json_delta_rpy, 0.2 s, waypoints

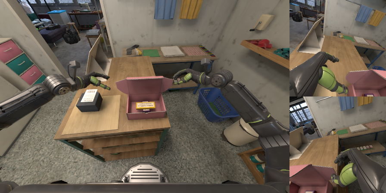R 567 -188 192, 14 75 -64, 98 -18 1, 33, tips 15 22 124, 24 70 125, 6 70 125, -10 41 66, -21 39 60. L 535 217 199, 25 -73 -64, -95 -33 1, 87, tips 15 4 125, 23 -96 127, 7 -102 126, -10 -40 67, -21 -39 59. Base. Head 0 48. Camera 102 0 563, 67 0 -74, 0 -100 0

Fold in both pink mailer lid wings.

{"right": {"position": {"x": 0.2, "y": 20.4, "z": -8.1}, "grip": 0.28, "thumb": {"thumb_x": 0.0, "thumb_y": 2.1, "thumb_z": 0.0}, "index": {"index_x": 0.0, "index_y": -5.0, "index_z": 0.0}, "middle": {"middle_x": 0.0, "middle_y": -4.0, "middle_z": 0.0}, "ring": {"ring_x": 0.0, "ring_y": 0.1, "ring_z": 0.1}, "little": {"little_x": 0.4, "little_y": 0.5, "little_z": -0.4}}, "left": {"position": {"x": 0.1, "y": 0.5, "z": -0.1}, "grip": 0.87, "thumb": {"thumb_x": -0.1, "thumb_y": -2.7, "thumb_z": -0.3}, "index": {"index_x": 0.5, "index_y": -3.3, "index_z": -1.3}, "middle": {"middle_x": 0.0, "middle_y": 4.0, "middle_z": 0.0}, "ring": {"ring_x": 0.0, "ring_y": 0.0, "ring_z": -0.5}, "little": {"little_x": 0.4, "little_y": 0.0, "little_z": 0.0}}}
